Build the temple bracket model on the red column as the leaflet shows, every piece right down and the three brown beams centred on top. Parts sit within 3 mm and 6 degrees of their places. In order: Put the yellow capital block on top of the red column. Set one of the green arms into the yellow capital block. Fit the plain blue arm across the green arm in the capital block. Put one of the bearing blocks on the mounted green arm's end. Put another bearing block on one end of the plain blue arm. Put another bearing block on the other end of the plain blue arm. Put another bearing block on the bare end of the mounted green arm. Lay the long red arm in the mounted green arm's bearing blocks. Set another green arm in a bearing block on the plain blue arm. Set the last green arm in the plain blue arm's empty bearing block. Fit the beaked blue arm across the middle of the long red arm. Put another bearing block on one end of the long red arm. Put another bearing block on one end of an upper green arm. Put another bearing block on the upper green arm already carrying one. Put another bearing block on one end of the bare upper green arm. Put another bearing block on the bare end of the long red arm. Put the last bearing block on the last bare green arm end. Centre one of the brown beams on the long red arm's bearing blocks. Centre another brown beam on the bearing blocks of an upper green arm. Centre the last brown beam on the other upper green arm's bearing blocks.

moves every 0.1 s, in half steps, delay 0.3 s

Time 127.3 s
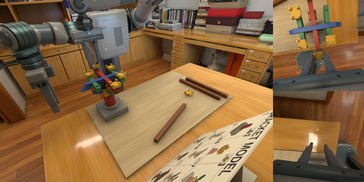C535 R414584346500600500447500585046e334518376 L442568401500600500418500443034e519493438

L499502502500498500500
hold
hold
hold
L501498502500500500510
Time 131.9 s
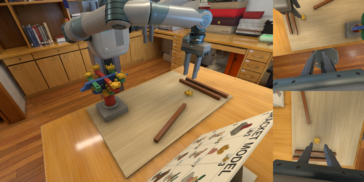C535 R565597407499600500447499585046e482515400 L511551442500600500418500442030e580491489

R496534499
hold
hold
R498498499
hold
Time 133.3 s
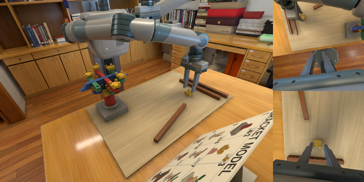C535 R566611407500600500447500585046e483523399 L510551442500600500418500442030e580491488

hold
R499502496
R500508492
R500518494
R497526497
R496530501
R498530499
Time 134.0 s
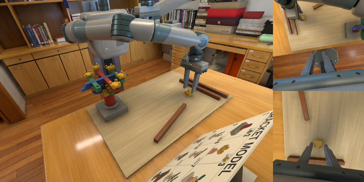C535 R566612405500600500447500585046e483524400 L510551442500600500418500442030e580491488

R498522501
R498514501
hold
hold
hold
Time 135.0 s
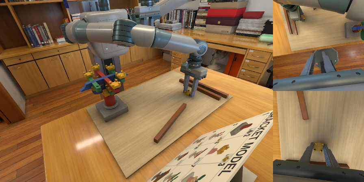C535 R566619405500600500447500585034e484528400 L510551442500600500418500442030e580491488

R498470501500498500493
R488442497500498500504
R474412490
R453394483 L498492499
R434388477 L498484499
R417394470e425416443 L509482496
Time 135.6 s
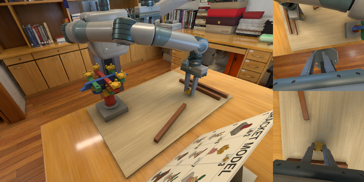C535 R565613405500600500447500585034e482523398 L510551442500600500418500442030e580491488

R408400466502498501500e416418443 L527488491
R401408461 L553504482
R395416460 L575520476
R391422459501498502500 L589534473
R387426458 L594544470
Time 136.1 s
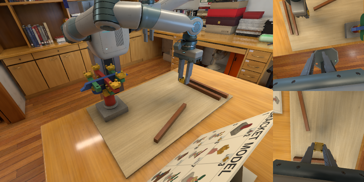C535 R550590399501600500446501584034e464503385 L513549441500600500418500442030e582492491

R383430457 L594550470e534552535
R382434454 L593554472
R380438454501498502500 L591558472
R380442454e384470469 L591560472
R378446453e382474475 L589564473
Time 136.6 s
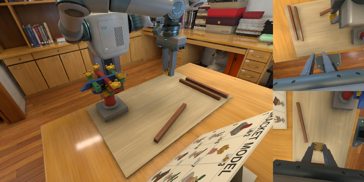C535 R526573389501600500445501584034e440491374 L533558435499600501418500442030e589503498

R376450452499498502500e379480478 L587566473
R374454452e379490480 L584568474
R375458450e378496484 L582570473
R373464449501498502500e379502488 L580574475
R373470449e379510493 L577578476
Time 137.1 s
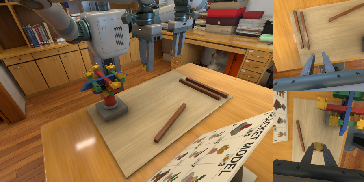C535 R498560377501600499444501583034e413485368 L556573428499600501418500442030e594515503

R371478451e378518497 L573584477
R371486451499498502500e380524499 L566588479
R378506453e390532500 L557590481
R393528459e404540500 L547592486
R421544469e432542497 L534586489
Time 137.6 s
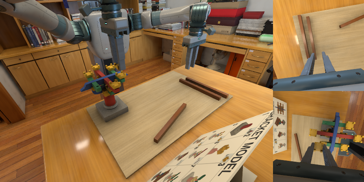C535 R473554367501600500443500582034e384487366 L571589424499600501418500442030e596525505

R453550483e462536495 L520572495
R479542494e485524494 L509550498
R494530500 L502530499
R498516501 L499516502
R499508502
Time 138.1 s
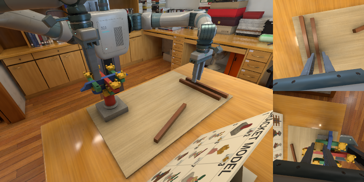C535 R454563359500600500443500582034e369495366 L580609421500600501418500442030e596534504

hold
hold
hold
hold
hold
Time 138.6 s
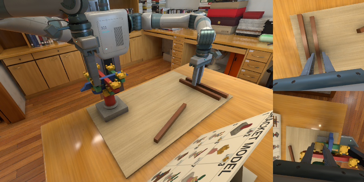C535 R454565359500600500443500582034e369496365 L580611421500600500418500442030e596535504

hold
R501498502 L501498502
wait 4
R499500502501498498500 L499510502498498499500
R499504502 L499524504
R499508502 L498534506
R501510502 L499534504
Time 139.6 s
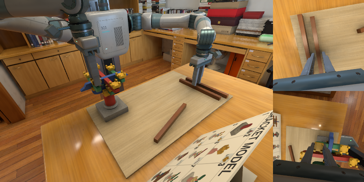C535 R455565359500600500443500582034e370496365 L580611421500600500418500442030e596535504

R501510502 L499526502
R499508502 L499514502
R498506501 L499506502
R497504503
hold
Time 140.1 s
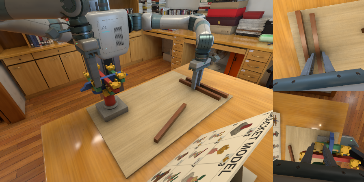C535 R455568359500600500442500581034e369497365 L580618421500600500419500441030e596539505

hold
hold
R499498502500500500510 L499498502500500500479
hold
hold
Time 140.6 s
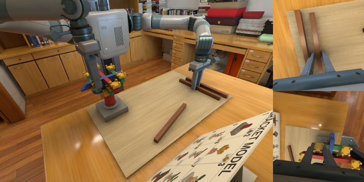C535 R455568359500600500442500581034e369498365 L580619421500600500419500441025e596539505

hold
R499496502 L498494501
R499484502 L498480501
R498468501 L494460500
R491450495500498500500 L480434496e498466487
R483442487500496500500e498488506 L462412489e494454477
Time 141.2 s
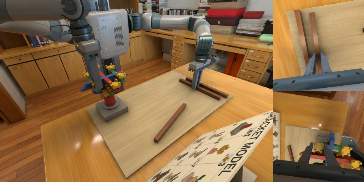C535 R455567359500600500442500581044e369498365 L580617421500600500419500441017e596539505

R464450467500492500500e480490511 L437404482e488450463
R446468449500488500496 L417406477e483452451
R429494434500486500500 L404412473
R423518426499486502490 L398418471
R423540426499486502500 L394426470
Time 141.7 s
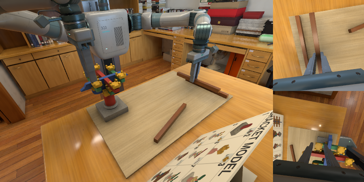C535 R450558354500600500439500579040e365495367 L571601418500600499419500441017e595530500

R427552429498486501500 L390430469
R431564435498486499500 L388436468
R436574440498486499500e466544503 L388436470e453458424
R447580452498486499500 L386440468e447456423
R460578464498486501500 L386442468e443458423
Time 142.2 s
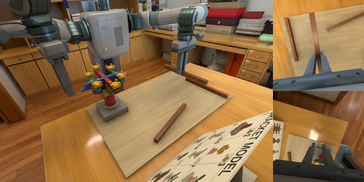C535 R434566338500600501430500572030e354505368 L548585411501600500419500441017e588521486

R478564481498488501500 L385446467e437462422
R488546490499490502500 L386448470e434464425
R498524499 L384450469499502502500e430466426
R499508502 L382450469e423468426
R501498502498500499500 L381454466e418468429
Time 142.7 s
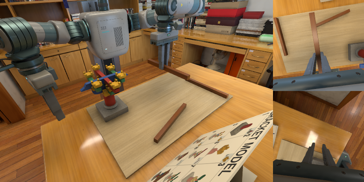C535 R426582330500600500423500564030e349512368 L522572403501600500419501441017e575511469

L381454466
L381458466
L380460468
L380464468
L378466468
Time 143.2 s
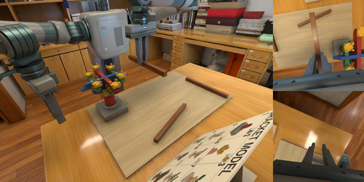C535 R425584329500600500423500564030e349513368 L493562394500600500419500442017e557503453

L377470465
L379476466e385482453
L388488470
L403500475
L434516483
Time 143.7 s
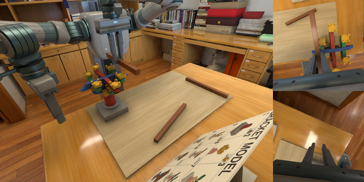C535 R425584329500600500423500564030e349513368 L467555385500600501419501442017e533498441

L465526490
L488526499
L497520503500502500500
hold
hold
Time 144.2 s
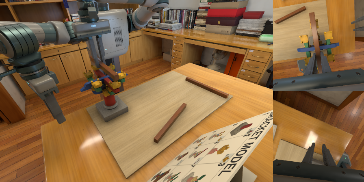C535 R425584329500600500423500564030e350513368 L455559382500600500419500442017e521500436

hold
L501498502
hold
hold
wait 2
L503498505
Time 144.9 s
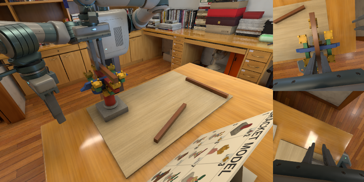C535 R425584329500600500423500564030e350513368 L455561382500600500418500443017e521501435

hold
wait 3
L499500502
L499504502
L501508502
L501510504
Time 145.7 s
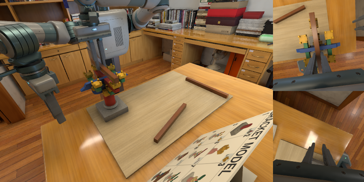C535 R425584329500600500423500564030e350513368 L456561382500600500418500443017e521501435

L501512504
L499512504
L499510504
hold
hold
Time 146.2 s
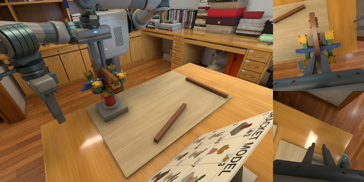C535 R425584329500600500423500564030e350513368 L455564382500600500418500443017e522502435

L501498502
hold
hold
L501498502500498500511
hold
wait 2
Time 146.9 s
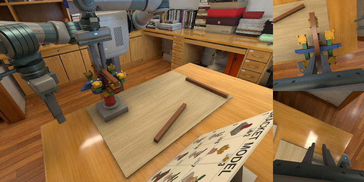C535 R425584329500600500423500564030e350513368 L455564382500600500418500443028e522503435

R501490502 L501488504
R501474502 L501472504
R501448502 L503454505
R501420504 L507444506e495470509
R514402508 L528450512e517472515
R538396513 L560462521e548480522
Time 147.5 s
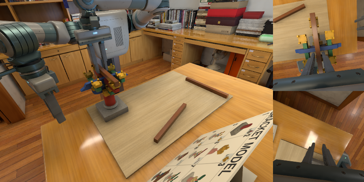C535 R426581329500600500423500564030e350512368 L456562382500600500419500442028e522501435

R565404519 L591482530e581496531
R591420524 L614498537e601506539
R606438530 L624510539e610516546
R612452532 L626518540e609520550
R615466533 L623522541
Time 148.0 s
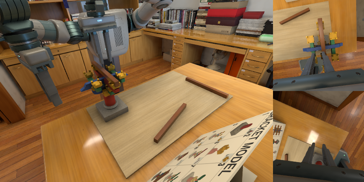C535 R435560332500600500423500564030e358502367 L469554387500600500419500442028e534497442

R619476534 L623526541
R622486532e607474489 L623528541500500500506
R622494532e610476494 L626532540
R624502533 L624532539
R621508534 L622536541
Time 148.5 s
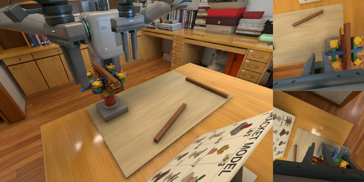C535 R458553338499600500423500564030e380493364 L494559394500600500418500442028e558502454

R621516534 L622536541
R619524534 L622538541e570532574
R617530533 L622540541
R615538533 L620542538
R612546530e611522513 L620544540
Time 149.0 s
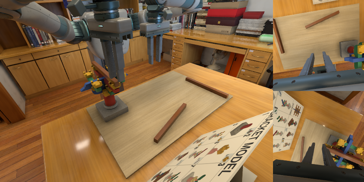C535 R485555345499600500423499564030e405491364 L521567403499600499418499442034e576510471

R608554529 L618546538
R603562527 L618548538501500498496
R596572527 L616552537
R589582525 L614554537e533538566
R581590523 L612556536e530536565
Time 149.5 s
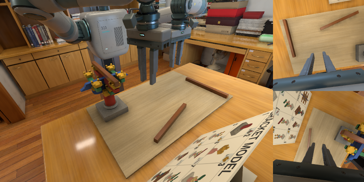C535 R510564352499600500423499564030e429496367 L548577411499600500418499442034e589518488

R572598518 L611560535e525534559
R560604515 L609564535
R546610513 L603572533
R533614509 L595580531
R519606507 L576582526
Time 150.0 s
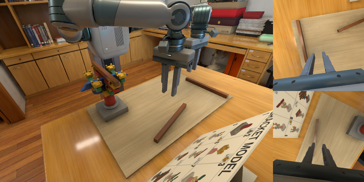C535 R530586357499600500423499564030e447509371 L576591420499600500418499442030e595526503

R510588503 L553576517
R503564503 L528560510
R499540502 L509540505
R498520501 L502520501
L498508499
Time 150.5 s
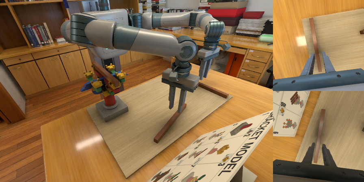C535 R536608358499600500423499564030e453522372 L592608425499600500418499442030e597535510

hold
hold
hold
hold
hold
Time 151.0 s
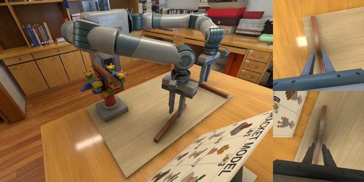C535 R536611358500600500423500564030e453524372 L592611425500600500418500442030e597537510

R496498499 L496496499
R494498498 L494496498
L494496498
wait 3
R498510501
R496522501
R496534501e509520505
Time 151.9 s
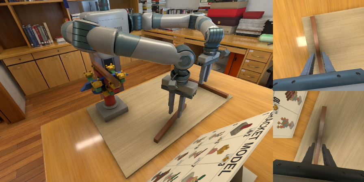C535 R535611358500600500423500564030e453524372 L592611425500600500418500442030e597537510

R496534501
R498524501
R498514501
hold
hold
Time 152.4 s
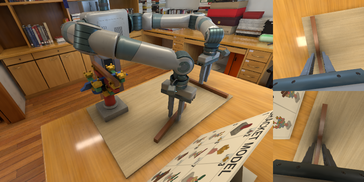C535 R535617358500600500423500564030e454526372 L592611425500600500418500442030e597537510

hold
R498498501501500498480
hold
hold
R498498501500500500500
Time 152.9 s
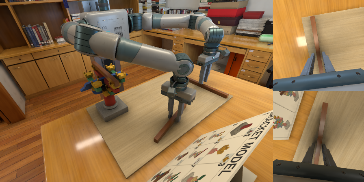C535 R535618358500600500423500564017e454527372 L592611425500600500418500442030e597537510

R496490501
R496472501
R494444500500496500500
R489414501500490500500
R480390505500480500500
R469380508500470500500
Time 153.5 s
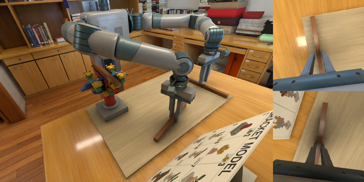C535 R535615358500600500422500563017e453525371 L592611425500600500418500442030e597537510

R454378510500464500500
R441382510502460501500
R428388513502458501500e432434485
R418394516501458502500
R408402517499458502500
